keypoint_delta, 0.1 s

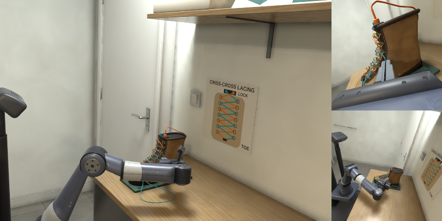R 23 524 1352, -31 12 94, 95 7 31, 2. Base. Camera 642, 1 21 98, 100 -6 0

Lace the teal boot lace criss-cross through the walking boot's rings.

R490485482528515507520518500
